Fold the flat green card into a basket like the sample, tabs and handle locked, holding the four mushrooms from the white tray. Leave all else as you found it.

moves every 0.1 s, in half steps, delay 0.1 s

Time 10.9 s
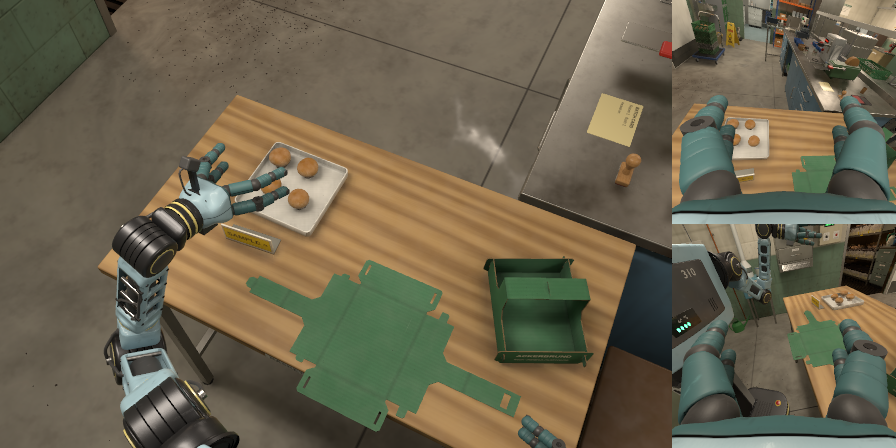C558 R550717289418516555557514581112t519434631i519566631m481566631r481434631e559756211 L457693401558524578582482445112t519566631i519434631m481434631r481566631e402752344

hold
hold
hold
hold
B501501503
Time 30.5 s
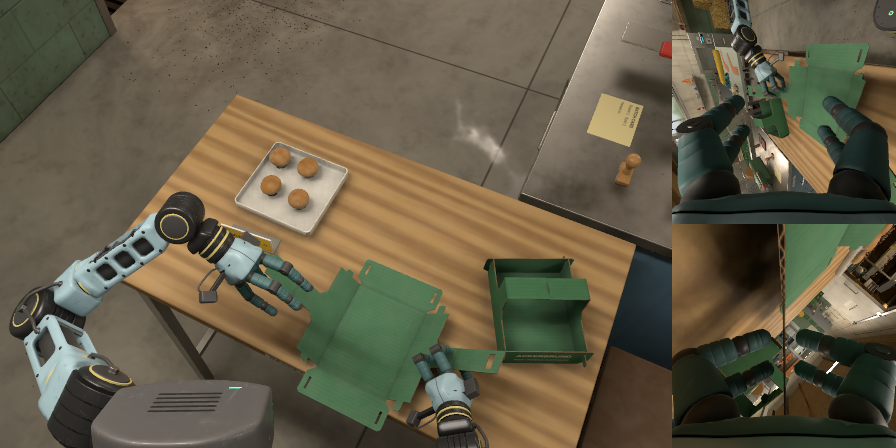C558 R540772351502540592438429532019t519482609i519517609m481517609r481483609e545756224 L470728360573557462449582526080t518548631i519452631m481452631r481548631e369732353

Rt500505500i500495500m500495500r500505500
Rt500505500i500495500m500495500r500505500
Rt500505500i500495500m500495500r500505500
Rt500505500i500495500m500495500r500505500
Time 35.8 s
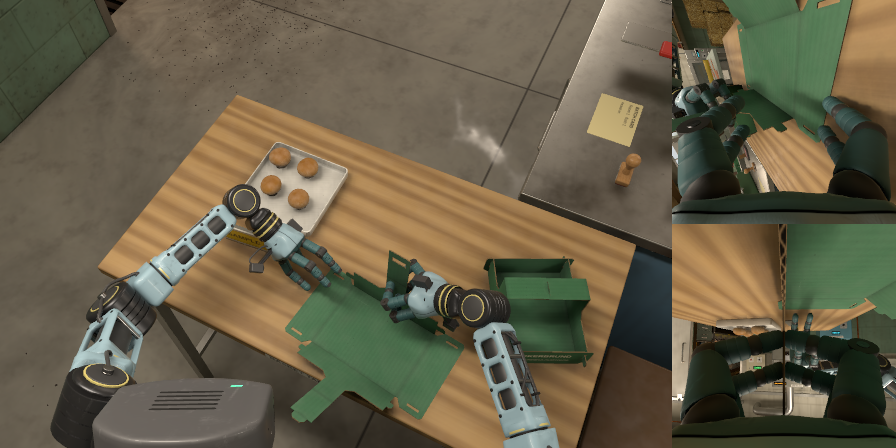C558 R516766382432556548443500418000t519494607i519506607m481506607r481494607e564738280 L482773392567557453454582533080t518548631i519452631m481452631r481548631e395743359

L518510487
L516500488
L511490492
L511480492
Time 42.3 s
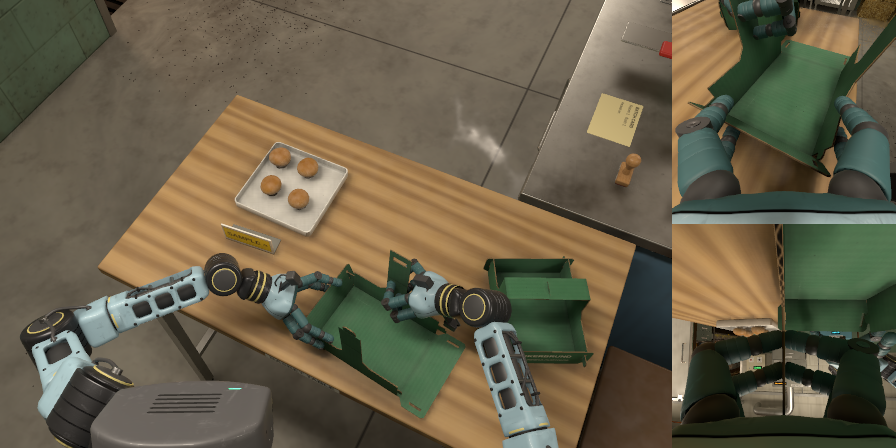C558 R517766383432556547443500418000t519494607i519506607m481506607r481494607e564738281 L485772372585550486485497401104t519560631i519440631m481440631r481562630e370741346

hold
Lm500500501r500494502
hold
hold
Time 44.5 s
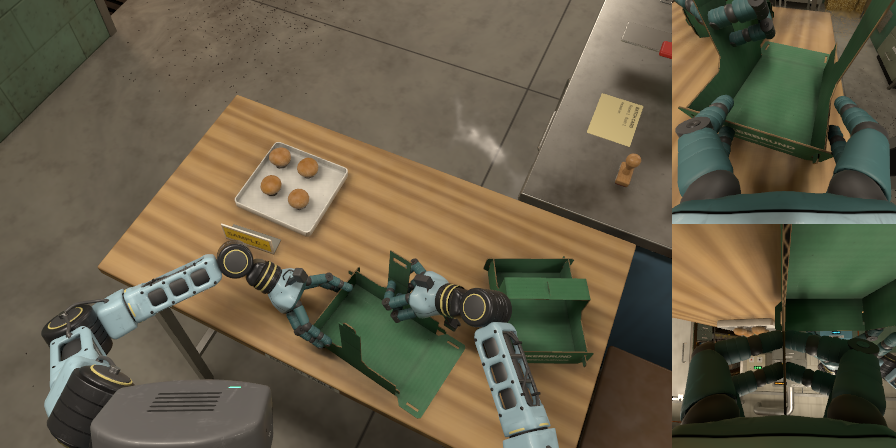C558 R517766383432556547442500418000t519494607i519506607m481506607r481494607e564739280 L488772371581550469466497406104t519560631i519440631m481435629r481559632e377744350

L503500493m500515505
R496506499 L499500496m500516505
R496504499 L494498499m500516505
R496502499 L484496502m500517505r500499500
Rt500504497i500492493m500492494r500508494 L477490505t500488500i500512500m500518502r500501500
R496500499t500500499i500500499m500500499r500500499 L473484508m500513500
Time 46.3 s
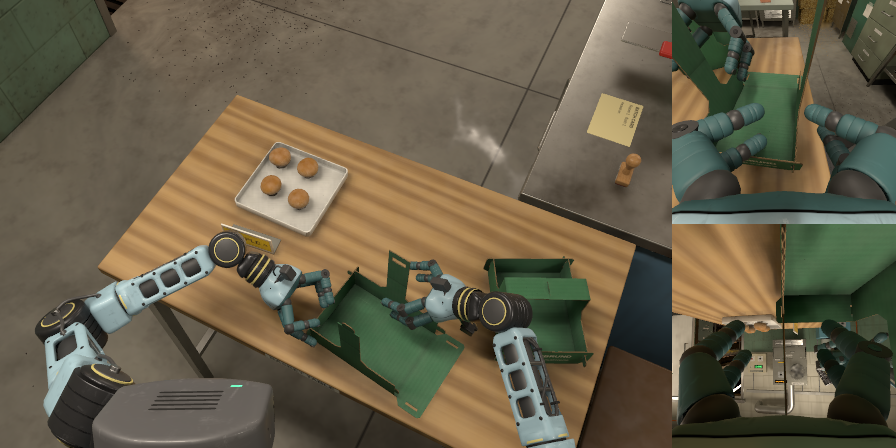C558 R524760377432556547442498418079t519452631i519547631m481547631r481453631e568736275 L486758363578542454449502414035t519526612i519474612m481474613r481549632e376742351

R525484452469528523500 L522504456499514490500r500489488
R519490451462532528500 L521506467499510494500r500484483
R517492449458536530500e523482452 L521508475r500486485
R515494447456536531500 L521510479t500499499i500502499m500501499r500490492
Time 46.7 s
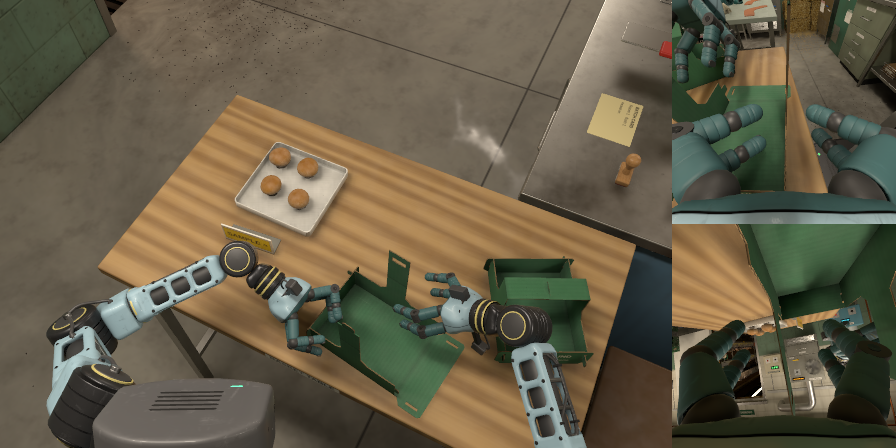C558 R529756370433556548433480429080t519452631i519548631m481548631r481452631e572734267 L489759355576537447441505419037t519527611i519473611m481474611r481537622e379746350

R515494447456536531500 L521510481t500493496i500510495m500510495r500494502
R515494447456536531500 L522510483t500500499i500500499m500499500r500501500
R515494447456536531500 L522510483t500501501i500498501m500498501r500499496
R515494447456538531500 L522510483m500495502
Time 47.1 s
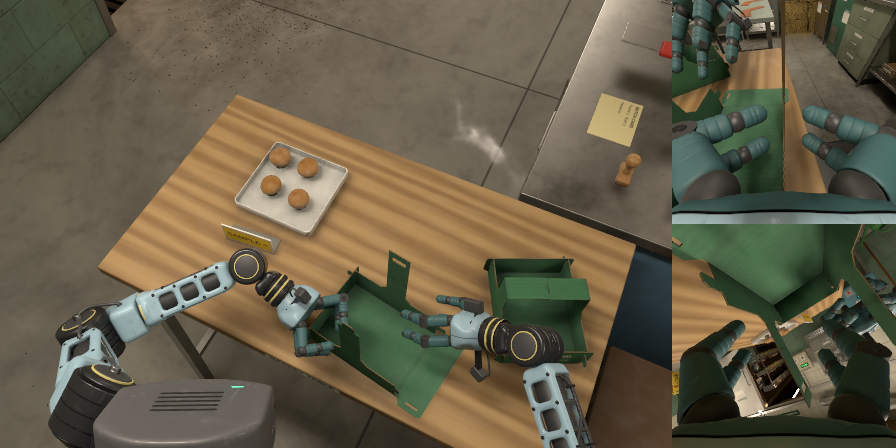C558 R532755361433556548426452453080t519452631i519548631m481548631r481452631e576730258 L493761352576537446440505420028t519523609i519479608m481479609r481527616e382748350

R515496449456538529500 L522510483t500495499i500504500m500505499r500495494
R515496449456536529500 L520510483t500497499i500503499m500503499r500492497
R515494449456536531500 L520510483r500498498
R515494447456536531500 L518510485t500497499i500504499m500503499r500497499
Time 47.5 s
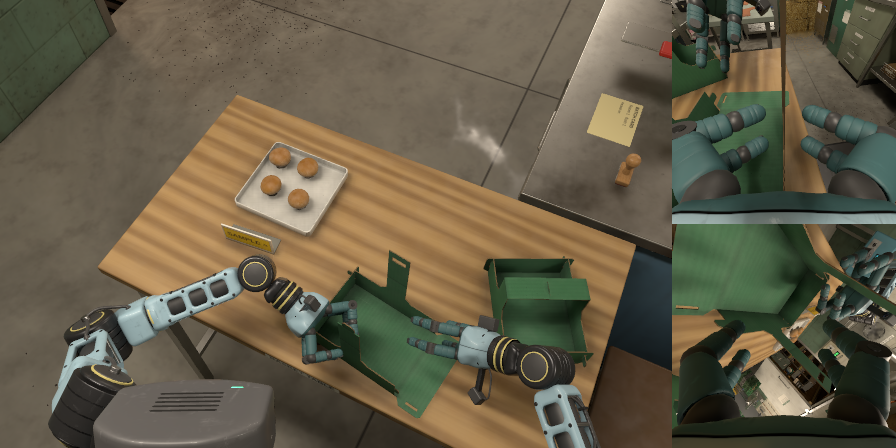C558 R535755353434557549429431485080t519452631i519548631m481548631r481452631e578726249 L497763349576537446440505420029t519522609i519477610m481478610r481524610e385749349

R515494449456536531500 L514508488t500498499i500503499m500503499r500498499
R515498449458536528500 Lt500495497i500507496m500507496r500493496
R512508458463530524500 L503500495t500495500i500505500m500505500r500495500
R506524469472522518500 Li500504501m500504501r500495501
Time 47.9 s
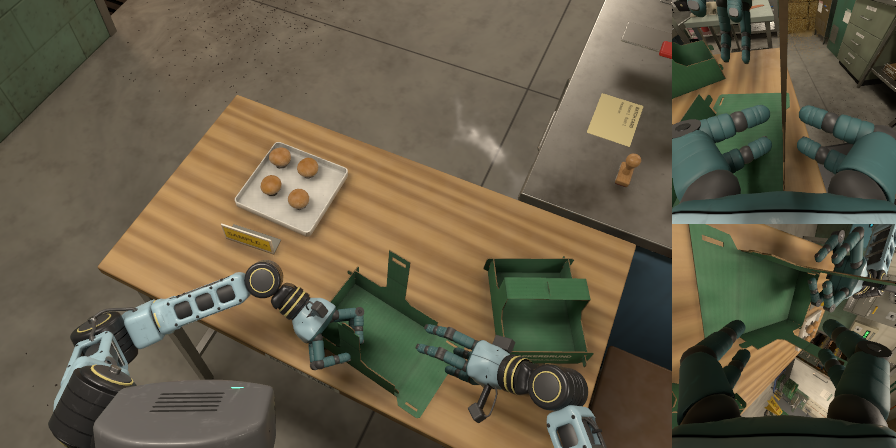C558 R537754344434557549443420518080t519452631i519548631m481548631r481452631e579720241 L500764347576537446441505420023t519520608i519481608m481481609r481520609e387751349

R501540482484514512500 Lt500497502i500503502m500503502r500497502
R499556492 Lt500496501i500504501m500504501r500496501
R495564497 L498500498t500495500i500505500m500505500r500495500
R494568499e496522511 Lt500495500i500505500m500505500r500495500
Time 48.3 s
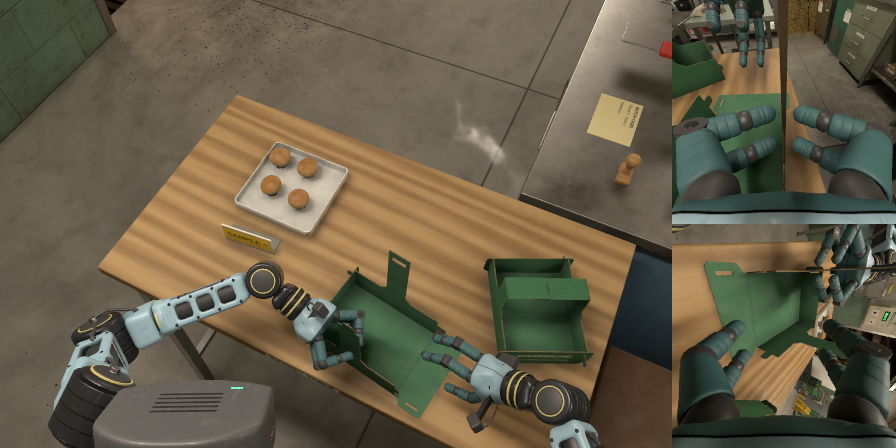C558 R538760340434557549454418534080t519452631i519548631m481548631r481452631e579719237 L500764347576537446441505420013t519515609i519485609m481485609r481515609e387751349

R494560501 Lt500495500i500505500m500505500r500495500
R496548501 Lt500495500i500505500m500505500r500495500
R496532501 Lt500495500i500505500m500505500r500495500
R498516498 Lt500495500i500505500m500505500r500495500
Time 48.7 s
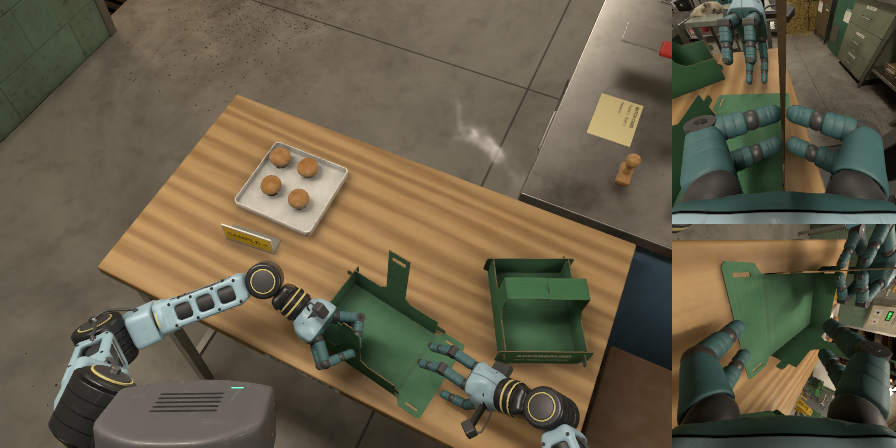C558 R538770341434557549454418534080t519452631i519548631m481548631r481452631e578723239 L500764347576537446441505420002t519509609i519491609m481491609r481510609e387751349

Lt500498498i500504497m500504497r500496497
Lt500494493i500511490m500510490r500490490
Lt500490489i500516483m500516483r500484484
Lt500489489i500517483m500517483r500484483
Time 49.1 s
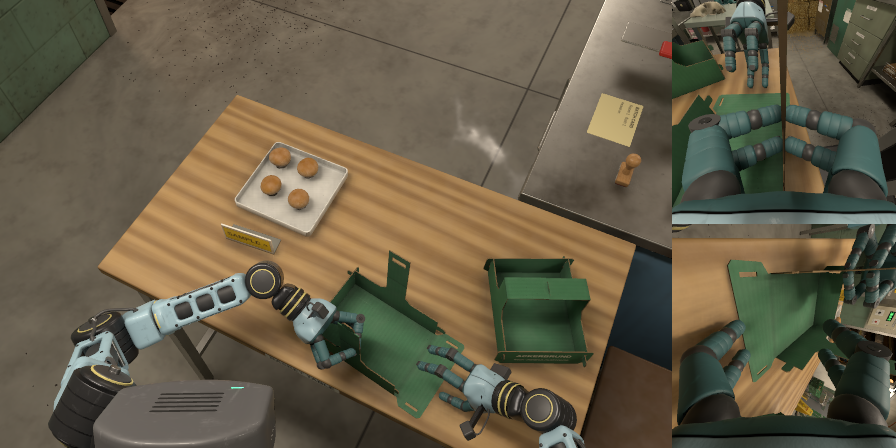C558 R538772341434557549454418534080t519452631i519548631m481548631r481452631e578724239 L500764347576537446441505420000t519507609i519493609m481494609r481507609e387751349

Lt500490491i500516485m500516485r500485486
R498500498 L500500500498500500500t500490492m500515486
R496504499
R490512499500502500500 L500502502496500503500
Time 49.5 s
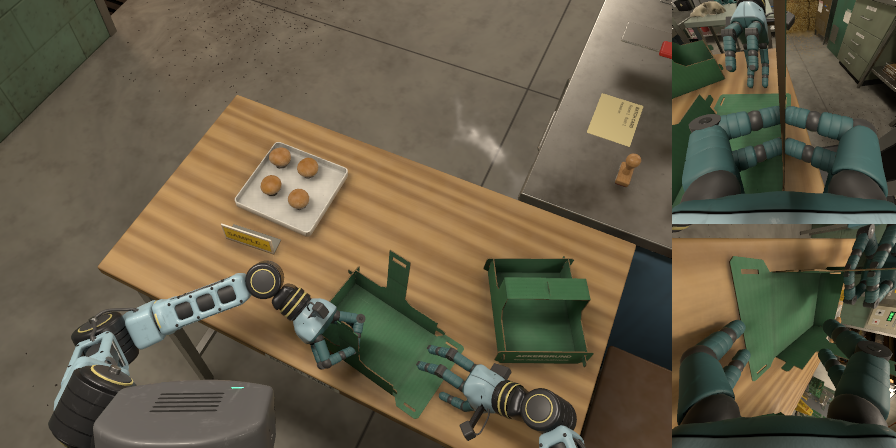C558 R538772340434557549454418534080t519452631i519548631m481548631r481452631e578724239 L500764347576537446441504420000t519506607i519494607m481495607r481506607e387751349

R486518502 L500504502496500503500
R481516507500504500500 L501504504496500503500
R481510511 L500504502496500503500
R483500511
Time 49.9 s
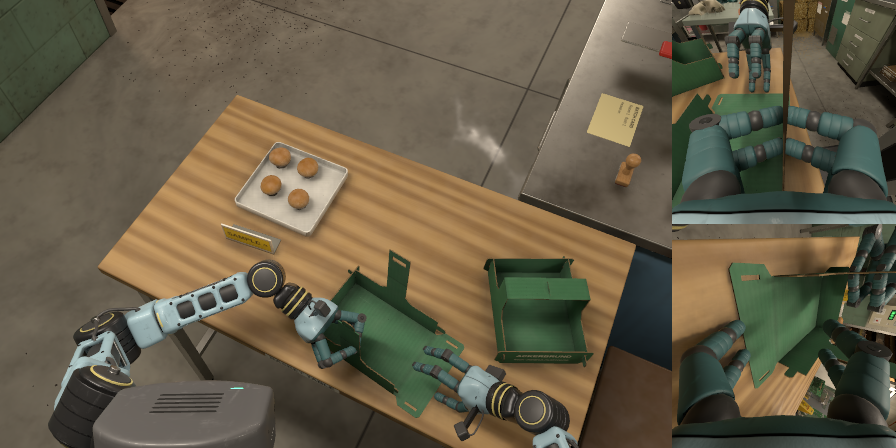C558 R536775341435557550454418535080t519452631i519548631m481548631r481452631e577725240 L500764347575537445440503420000t519506607i519495607m481494607r481506607e388751350

R487494508
R489484506
R489476506 L498504500
R489468506
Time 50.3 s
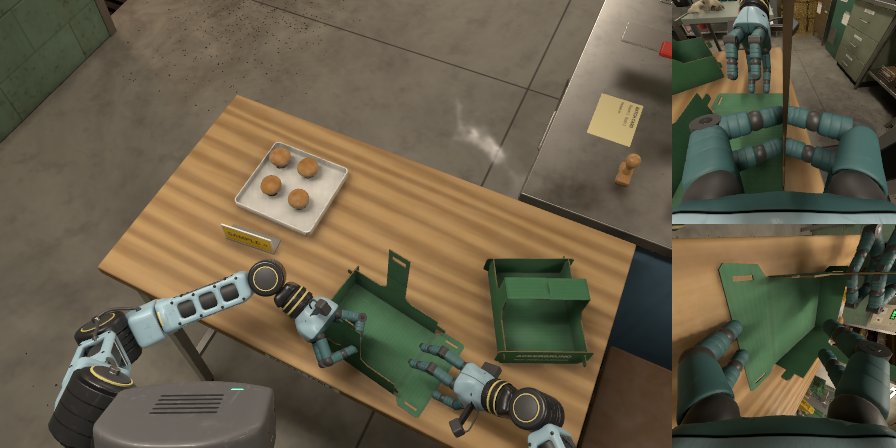C558 R534774342435558550454419535083t519449631i519548631m481548631r481450631e577726241 L500765348575537445440502420000t519506607i519495607m481495607r481506607e388751350

R487466506t500504500i500495500m500496500r500505500
R483466509t500508501i500490501m500490501r500511501
R482466513500500502500t500510501i500488500m500488500r500514501
R478470513t500510501
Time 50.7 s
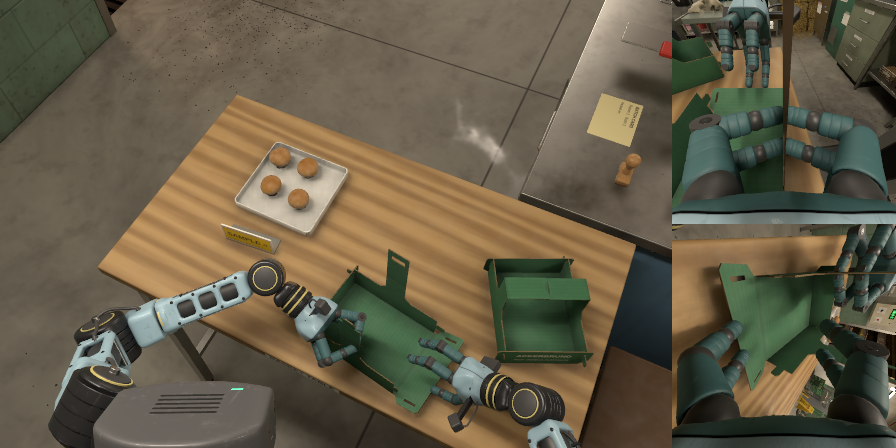C558 R533769343436558550453419535076t518451631i519543631m481544632r481452631e578724241 L500765348575537445440502420000t519506607i519495607m481495607r481506607e388751350

R476474516t500506500i500498500m500497500r500506500
R481482511t500499500i500510499m500510499r500492499
R489490506t500496500i500511500m500511500
R507498491
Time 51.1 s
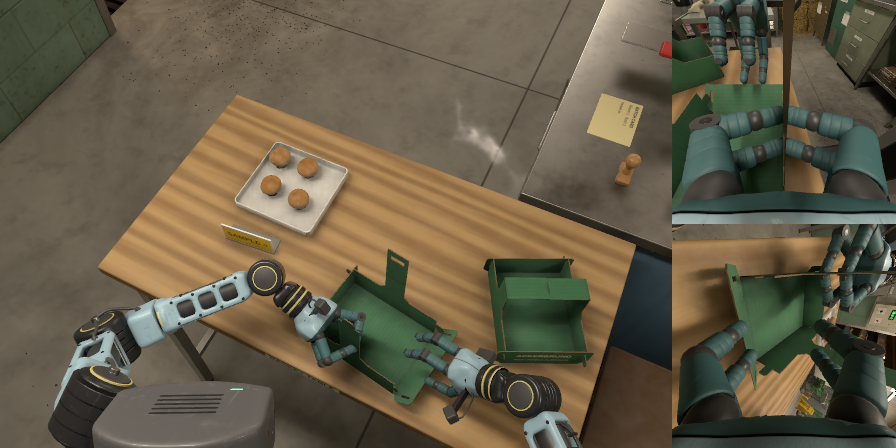C558 R531764345436559549453419536071t518454631i519541631m481542631r481458631e578724243 L500765348575537445440502420000t519506607i519495607m481495607r481506607e388751350

R523504480t501497500m500504500r500496500
R534522473t501499500
R536542472t500501500
R525554480
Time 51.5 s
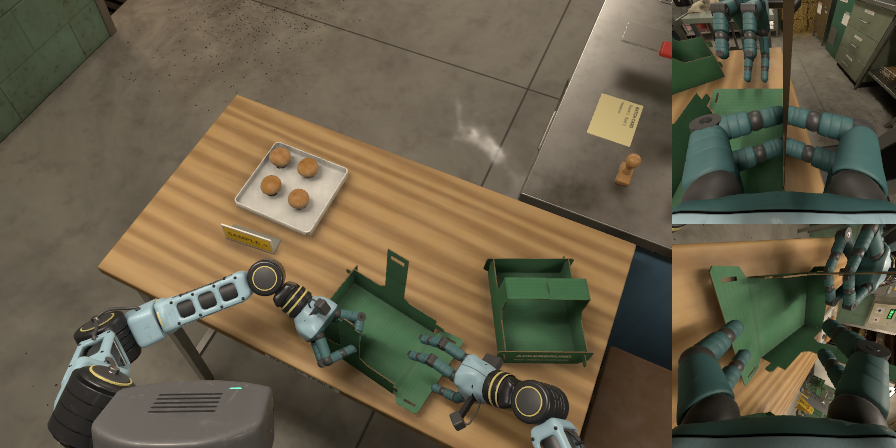C558 R534766342435558549454418535081t519451631i519547631m481548631r481452631e578723240 L500765348575537445440502420000t519506607i519495607m481495607r481506607e388751350

R514554488
R505538493
hold
hold
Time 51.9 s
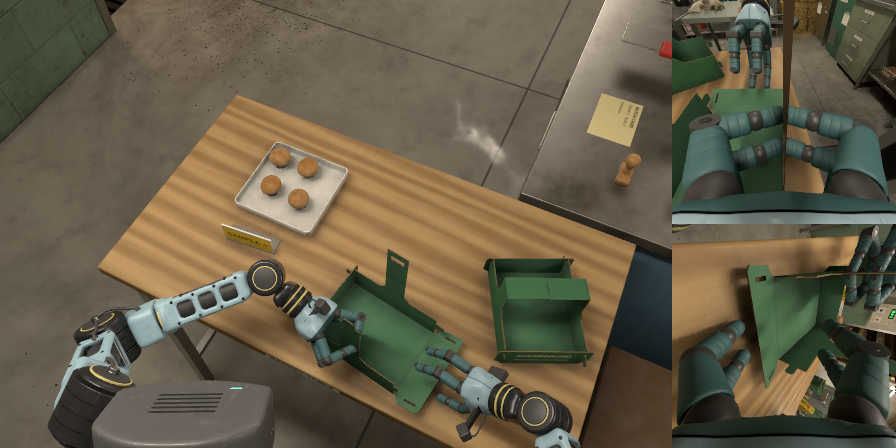C558 R537774340435557550455418535080t518452631i519548631m481548631r481452631e577724239 L500765348575537445440501420000t519506607i519495607m481495607r481506607e388751350

hold
hold
R491498507
R484498514500498500500
R477498522
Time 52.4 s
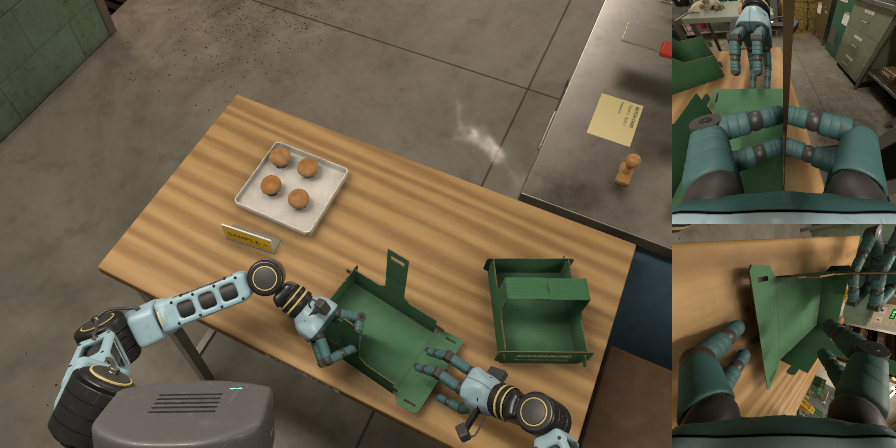C558 R536775341435558550454418535080t518452631i519548631m481548631r481452631e577725239 L500765348575537445440501420000t519506607i519495607m481495607r481506607e388751350

R473496524500496500500e500510528 L502506498
R475486520e501504524
R480472515
R482466513
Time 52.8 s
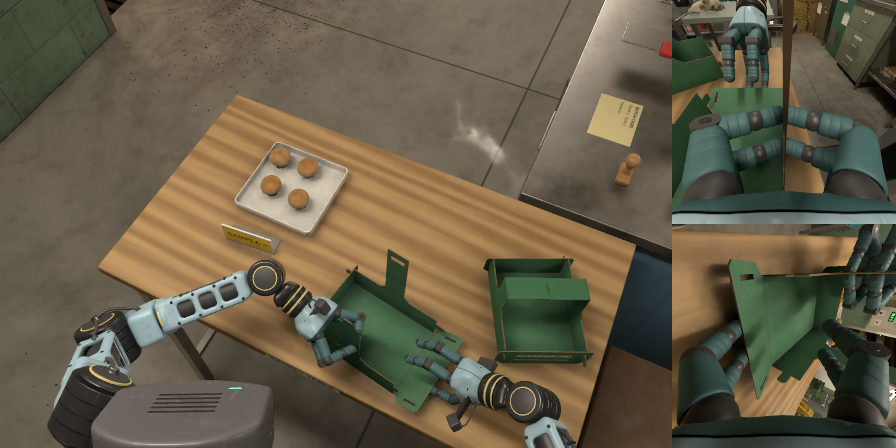C558 R532773345434558548454418534080t518452631i519548631m481548631r481452631e577727243 L500765348575537445440502420000t519506607i519495607m481495607r481506607e388751350

R480466515
R478472515
R476478516
R478484515
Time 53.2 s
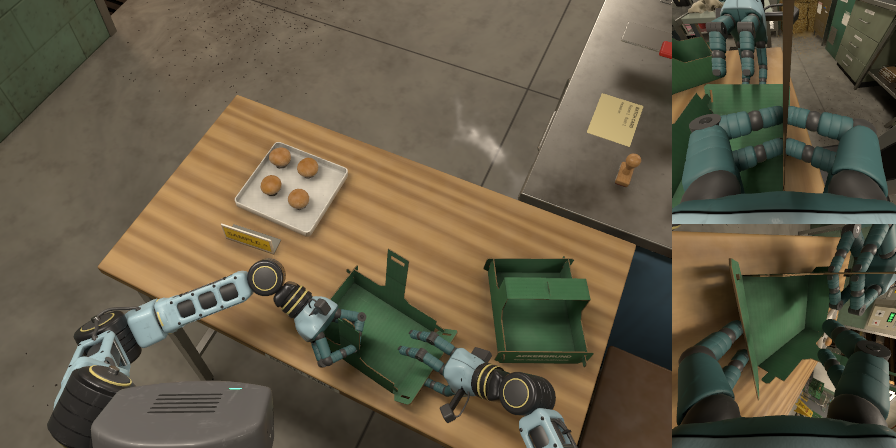C558 R529768347434558548453418534080t518451631i519548631m481548631r481451631e578726245 L500765348575537445440502420000t519506607i519495607m481495607r481506607e388751350

R480488515r500501500
R480490513
R480490513
R480492513
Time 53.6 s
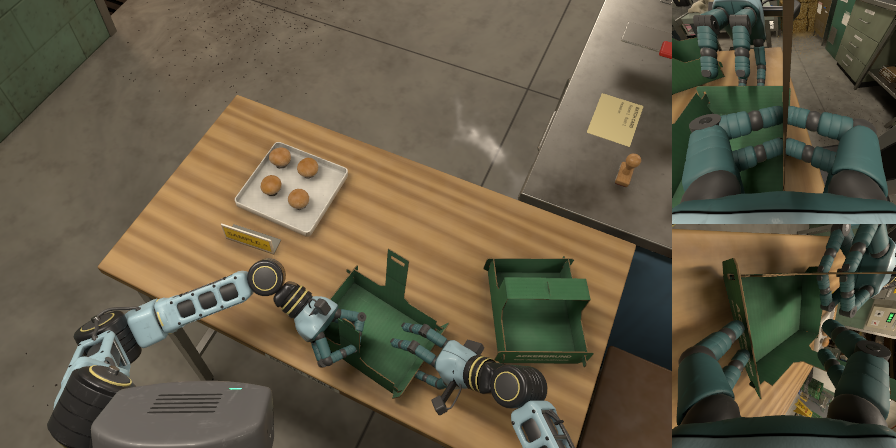C558 R526766349434558548453418534080t518451631i519548631m481548631r481451631e577727248 L500765348575537445440502420000t519506607i519495607m481495607r481506607e388751350

R482494513t500501501
R482496513r500502500
R485498510
hold
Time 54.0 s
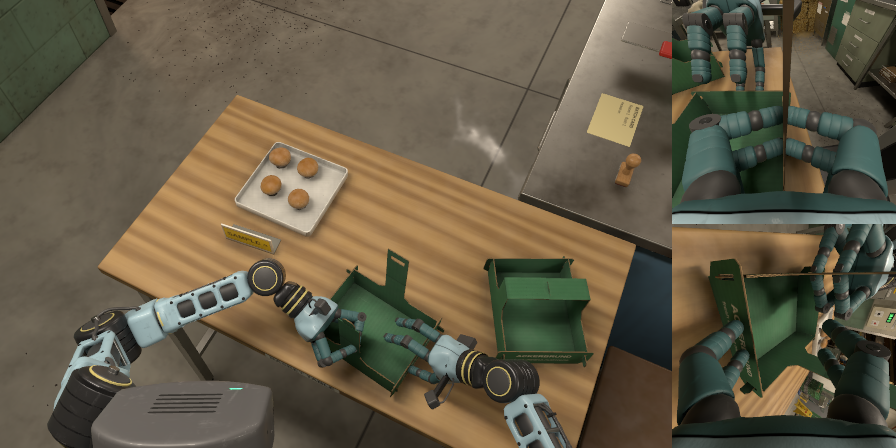C558 R523765352434558548453419534081t518450631i519548631m481548631r481450631e577728251 L500765348575537445440502420000t519506607i519495607m481495607r481506607e388751350

Rt501503500
R500500498r500504501
R507500493
R520500483t500504500r500505501 L500504498
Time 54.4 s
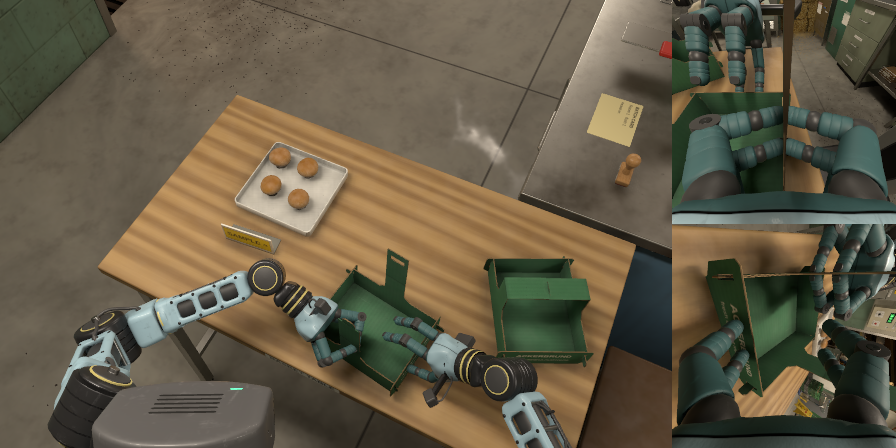C558 R523765352434558548453419534081t519451631i519548631m481548631r481451631e577729251 L500765348575537445440501420000t519506607i519495607m481495607r481506607e388751350

R531500475
R529500478t499500500r500501500 L500500498
R520500483r500498500
Rt500498500 L500498498
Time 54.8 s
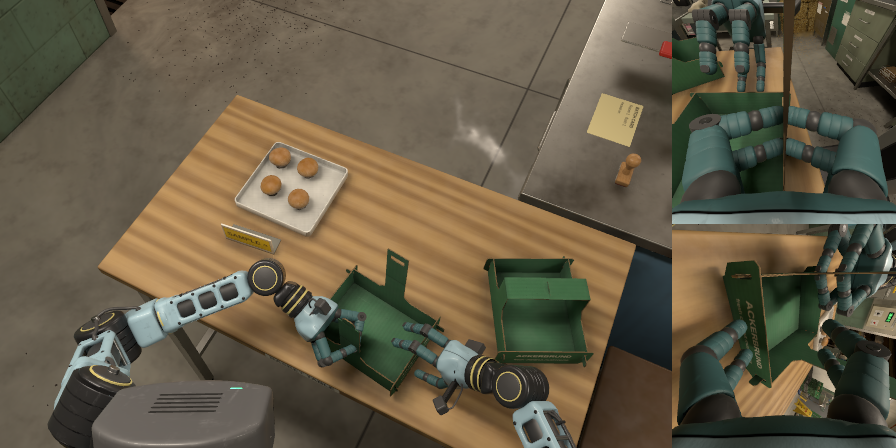C558 R527765349434558548454418534078t519454631i519548631m481548631r481454632e577727248 L500764348575537445440501420000t519506607i519495607m481495607r481506607e388751350

hold
Rt500499500
hold
hold
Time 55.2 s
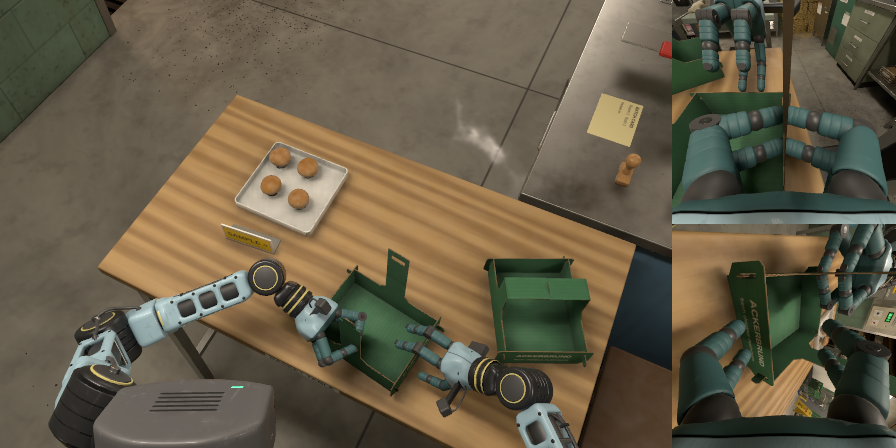C558 R528765348434558548454418534079t519452631i519548631m481548631r481452632e578727246 L500764348575537445440501420000t519506607i519494607m481495607r481506607e388751350

R503486495 Lt500495496i500508493m500508493r500492494
R509468491 Lt500501500i500500499m500499500r500500501
R520446483496502503500 Lt500502500i500498500m500498500r500502500
R527434474493506507500 Lt500504500i500496500m500496500r500504500
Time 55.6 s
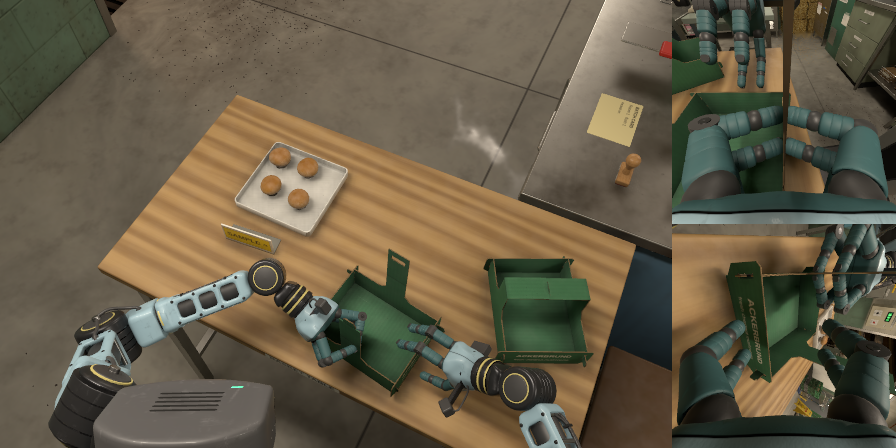C558 R529762347434558548454418534080t518452631i519548631m481548631r481452632e578726246 L500764348575537445440501420000t519507608i519493608m481493608r481507608e388751350

R534438467484512514500 L494496501t500510500i500489500m500490500r500511500
R537452460475518522500 L485490508t500521503i500477503m500478503r500522503
R538468458468524529500 L465478523500498500500t500529515i500468518m500468518r500532518
R540480456464528533500 L447462538t500531523i500471522m500470522r500529522
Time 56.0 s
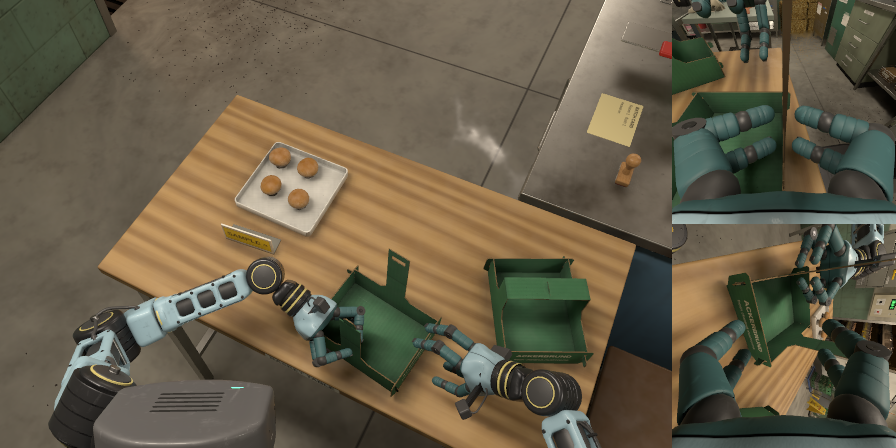C558 R535753342433557548464419546080t518452631i519548631m481548631r481452632e579719240 L499764349575537445440501420025t519521610i519480610m481480610r481520610e388750350

R540486454461530536500 L439438555498490502500m500480518
R539488452459530538500 L441416569499482504500i500489509m500489509r500511509
R539490452459530538500 L455400581499468506500i500494503m500494503r500506503
R539490452459530538500 L471396589499456508500e459438524
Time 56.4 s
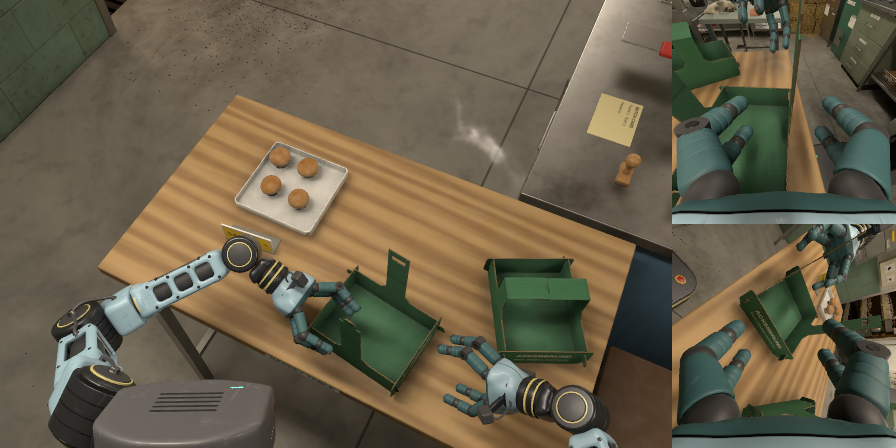C558 R541750334430553547491427567080t518452631i519548631m481548631r481452632e579712233 L490753359578538450446500416077t519548631i519455630m481455630r481545630e380745351

R540490454461530536500 L480410600499444510500i500498501m500498501
R539490452459530536500 L483432608499436510500
R539490452459530536500 L480460614499432510500
R539490452459530536500 L479480616499430510500
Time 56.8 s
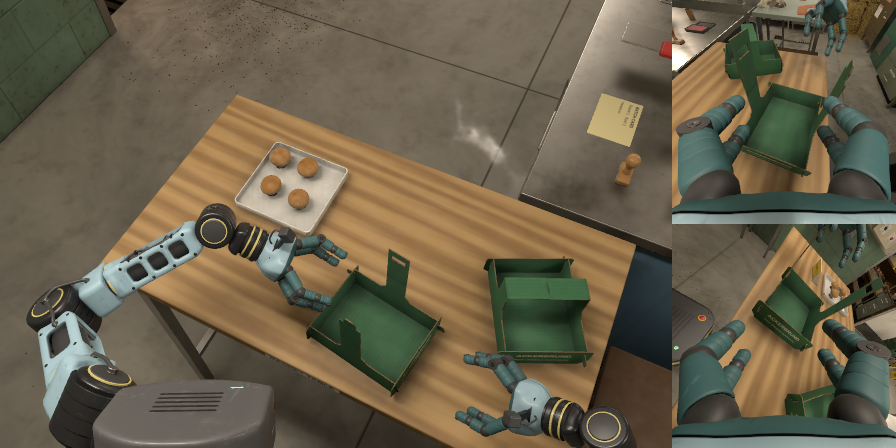C558 R548749326427548549518445582080t518452631i519548631m481548631r481452632e578705226 L487739377587544477476497403080t519548631i519452631m481452631r481548631e374735355

R539490452459530536500 L473492619500430512500
R540488454461530536500 L471498619502430512500
R540490454461530536500 L467506618502428512500
R538490454463530536500e487478478 L462512617502428512500
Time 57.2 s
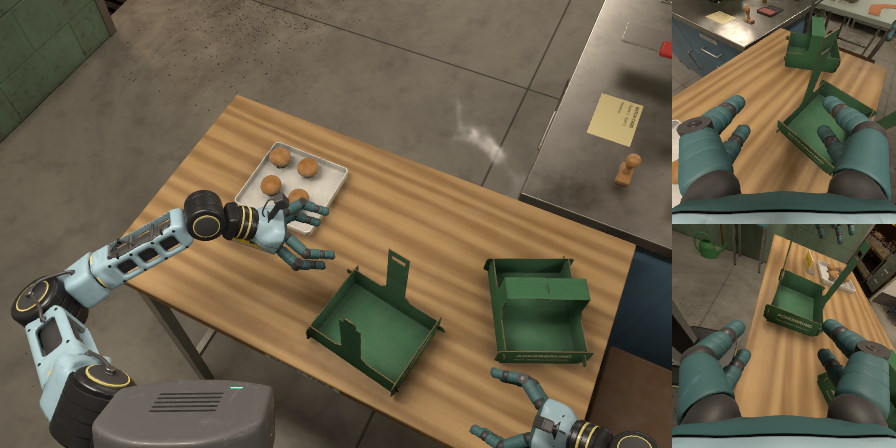C558 R555747318426544551543472586080t518452631i519548631m481548631r481452632e576697222 L483738398586550512515496401080t519548631i519452631m481452631r481548631e370729356

R530490459466526531500e486490476 L460524611500430512500
R524492468473520524500e489502479 L460530603500436512500
R513496480484512514500e494506489 L467532582501448510500
R506498489491506507500 L474528558501460508500
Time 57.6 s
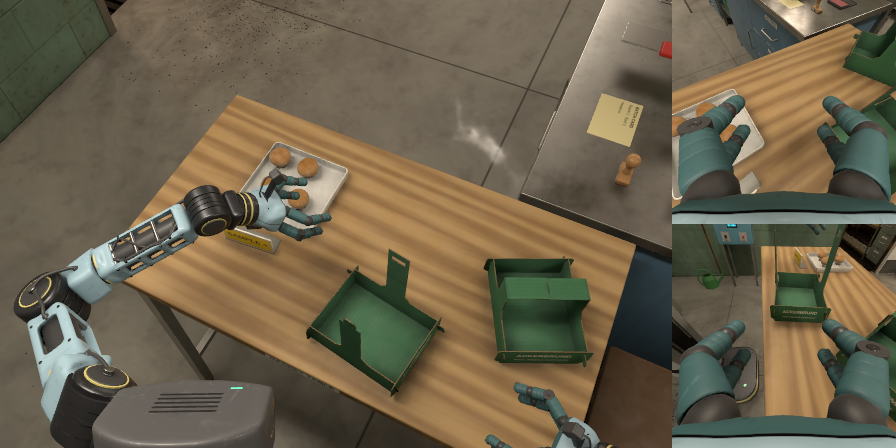C558 R560745312426541554558496581080t518452631i519548631m481548631r481452632e573694218 L477742417572556542551498414080t519548631i519452631m481452631r481548631e371728357

L485518533
hold
L494504503
hold
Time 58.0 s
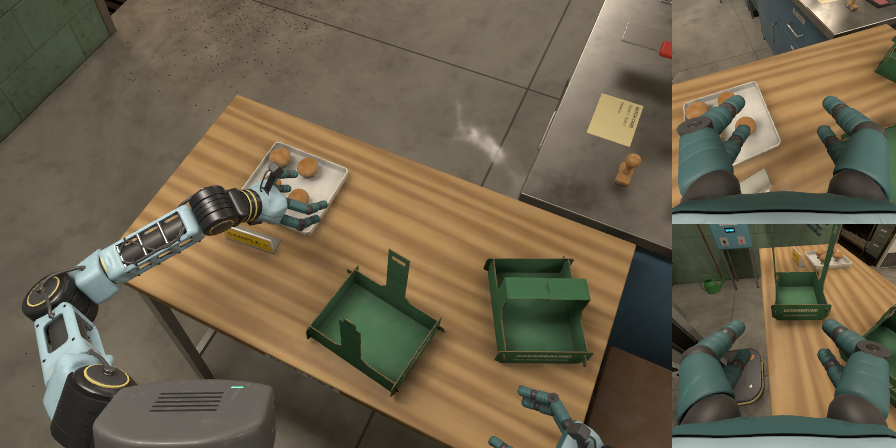C558 R561745311426541554559500581080t518452631i519548631m481548631r481452632e573694217 L474744423564557551562500422080t519548631i519452631m481452631r481548631e373730358

hold
hold
B501504500
B506515500
B512529500
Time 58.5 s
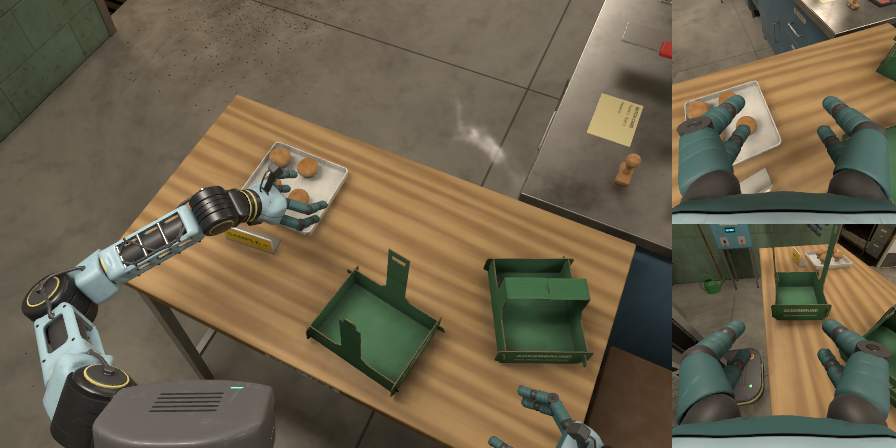C558 R561745312426541554559500581080t518452631i519548631m481548631r481452632e572694217 L474745423564557551562500422080t519548631i519452631m481452631r481548631e373730358

L491504507 B518541500
B520548500
B520549500
B517542500
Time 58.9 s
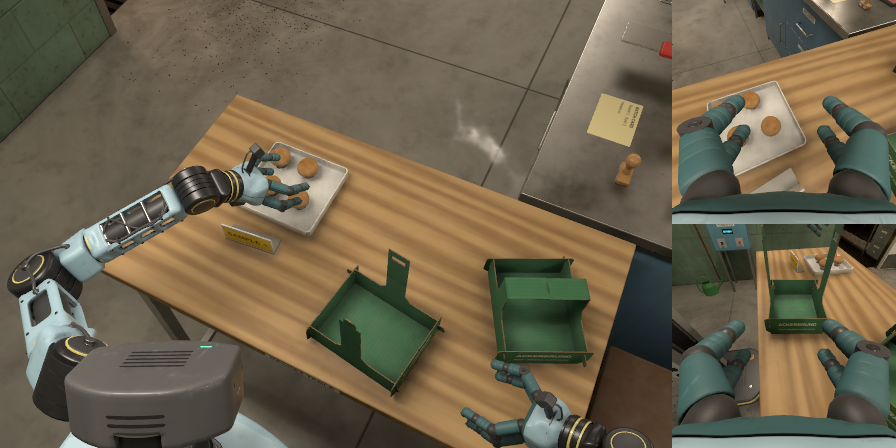C558 R550745326426541554559500581080t518452631i519548631m481548631r481452632e561694231 L463745437564557551562500422080t519548631i519452631m481452631r481548631e362730372

B513530500
B507515500
hold
hold
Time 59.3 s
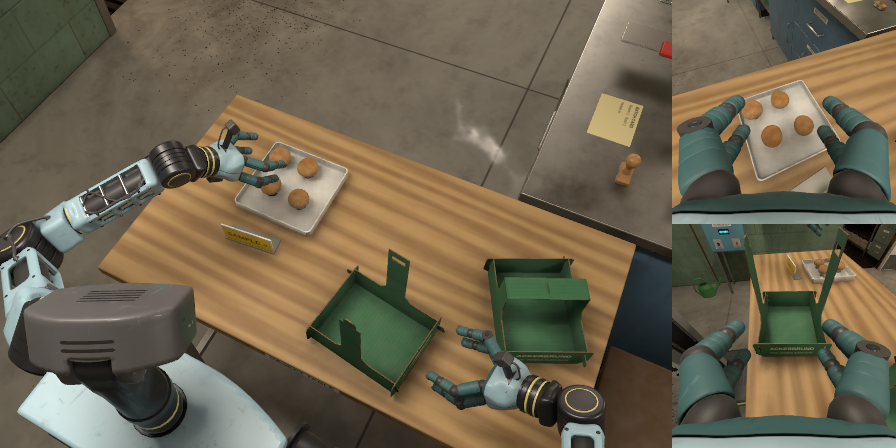C558 R539745338427541554559500581080t518452631i519548631m481548631r481452632e552694242 L452745449564557551562500422080t519548631i519452631m481452631r481548631e353730384

hold
hold
R495498505500500500500
hold
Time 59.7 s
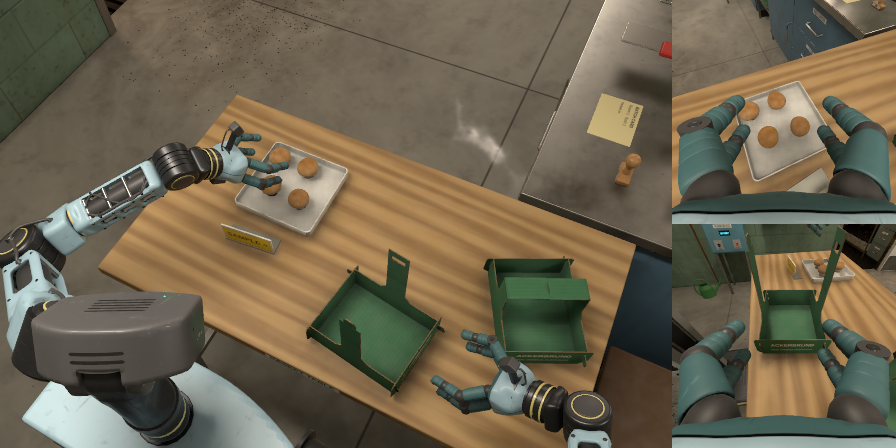C558 R541745336426541554559500581080t518452631i519548631m481548631r481452632e552694242 L454744447564557551562500422080t519548631i519452631m481452631r481548631e353730383

hold
hold
hold
R498498498
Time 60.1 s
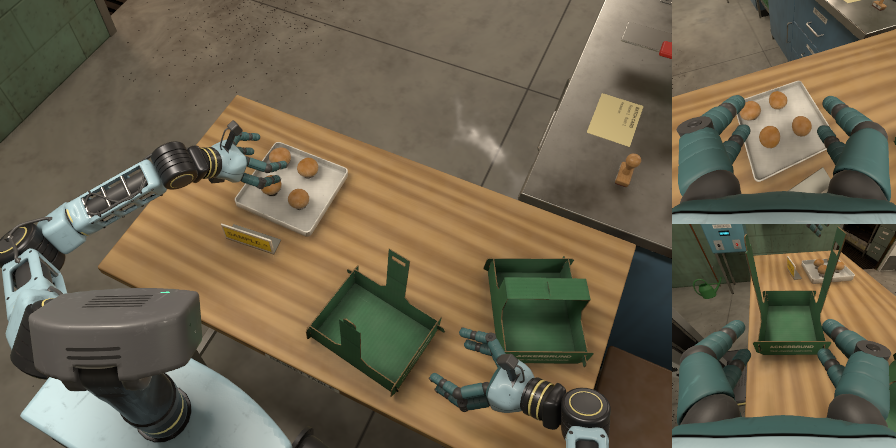C558 R541745337426540554559500581080t518452631i519548631m481548631r481452632e552694242 L454745448564557551562500422080t519548631i519452631m481452631r481548631e353730383

hold
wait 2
Lt500502500i500498500m500498500r500502501
Lt500507501i500493501m500493501r500507502
Lt500513501i500487501m500487501r500513501
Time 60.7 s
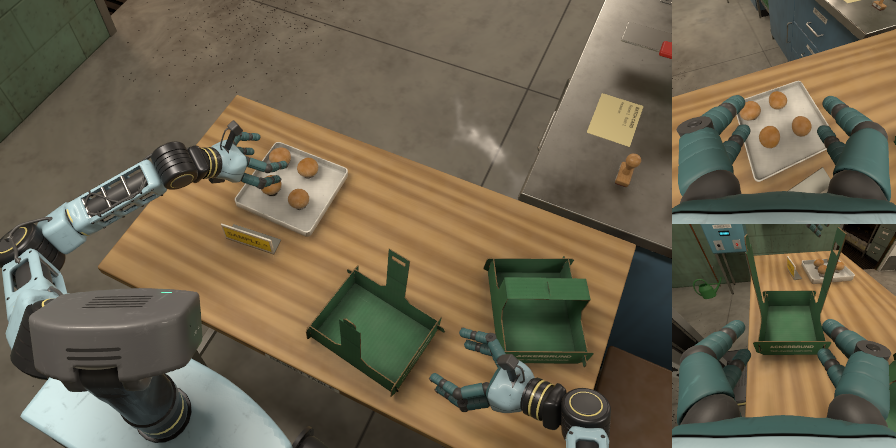C558 R541745337426540554559500581080t518452631i519548631m481548631r481452632e552694242 L454745448564557551562500422080t519548631i519452631m481452631r481548631e353730383

Lt500515500i500485500m500484500r500515500
Lt500512499i500488499r500512499
Lm500493499
hold
